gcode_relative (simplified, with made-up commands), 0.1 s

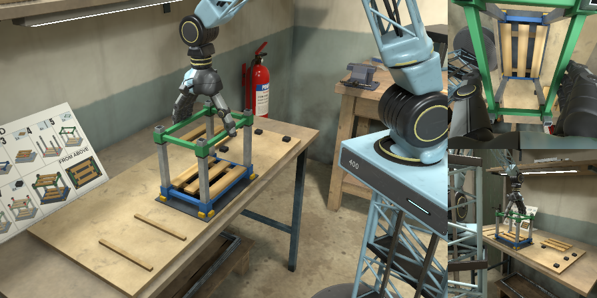R 461 -387 249, -1 1 -100, 53 -85 -1, 152, tips 0 -94 175, 30 89 177, 0 89 177, -30 89 177. Base. Camera 831 584 718, -36 -81 -47, -91 41 -2

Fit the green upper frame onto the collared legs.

G91 G1 X0.0 Y0.0 Z0.0 A0.0 B0.0 C0.0 S151.8
M100 (thumb) 0.0 -32.0 -9.0
M100 (index) 0.0 16.1 -4.0
M100 (middle) 0.0 16.1 -4.0
M100 (ring) 0.0 10.1 -3.0
